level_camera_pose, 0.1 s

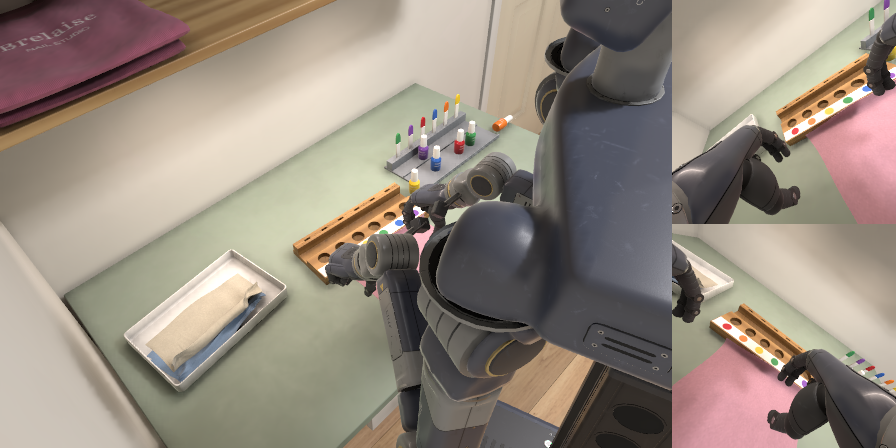R 120 799 775, -9 100 -2, -67 -5 74, 43, tips 15 18 125, 24 76 125, 6 76 125, -10 40 66, -21 39 59. L -24 801 643, 2 100 8, 67 4 -74, 43, tips 15 -18 125, 24 -76 125, 6 -76 125, -10 -40 66, -22 -39 60. Base. Camera 895, -6 70 71, 100 8 0
R530700444491600498433495574043t500500500i500500500m500500500r500500500l500500500 L494700411502600508567504426043t500500500i500500500m500500500r500500500l500500500 B500500500

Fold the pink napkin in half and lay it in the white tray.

R538703447492600497433496574042l500500499 L501704414503600507567503426043
